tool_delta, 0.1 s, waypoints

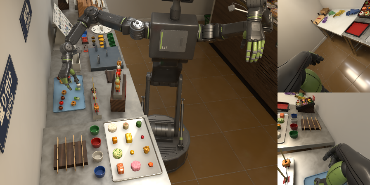R -356 985 1274, 38 91 -16, -39 0 -92, 34, tips 15 13 125, 15 80 126, 6 44 74, -10 41 66, -21 39 59. L 503 608 1060, 0 100 0, 5 0 100, 96, tips 15 12 123, 21 -106 124, 4 -106 125, -13 -107 122, -28 -104 102. Base. Camera 1161, 2 63 78, 100 -3 0

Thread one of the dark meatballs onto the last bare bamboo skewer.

R413478525481500543501t500500500i500500500m500500499r500500499l500500500 L500500500 B499501500
